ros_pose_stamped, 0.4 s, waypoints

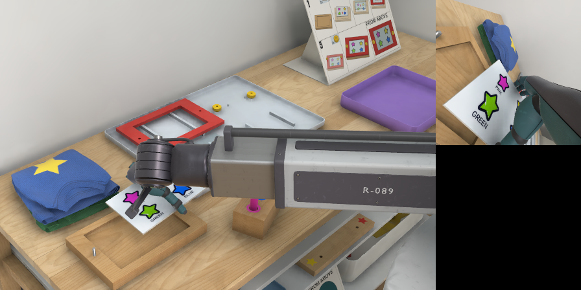R 613 240 85, -2 -51 -86, 100 0 -2, 93, tips 15 -24 116, 22 118 110, 4 116 116, -12 114 114, -29 108 94. Base. Camera -114 811 842, 58 -59 -56, -70 -72 3
pose: {position: {x: 0.6130, y: 0.2396, z: 0.0851}, orientation: {x: 0.680, y: 0.683, z: -0.196, w: 0.180}}
gripper: {position: 0.0931}
thumb: {thumb_x: 0.0147, thumb_y: -0.0240, thumb_z: 0.1158}
index: {index_x: 0.0216, index_y: 0.1180, index_z: 0.1101}
middle: {middle_x: 0.0043, middle_y: 0.1163, middle_z: 0.1157}
ring: {ring_x: -0.0123, ring_y: 0.1143, ring_z: 0.1141}
little: {little_x: -0.0286, little_y: 0.1081, little_z: 0.0936}
base: {forward: 0.0000, left: 0.0000, turn_left: 0.000}

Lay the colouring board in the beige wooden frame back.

pose: {position: {x: 0.6108, y: 0.2909, z: 0.0603}, orientation: {x: 0.671, y: 0.680, z: -0.218, w: 0.200}}
thumb: {thumb_x: 0.0137, thumb_y: -0.0230, thumb_z: 0.1161}
index: {index_x: 0.0214, index_y: 0.1136, index_z: 0.1124}
middle: {middle_x: 0.0043, middle_y: 0.1136, middle_z: 0.1165}
ring: {ring_x: -0.0129, ring_y: 0.1137, ring_z: 0.1142}
little: {little_x: -0.0286, little_y: 0.1079, little_z: 0.0937}
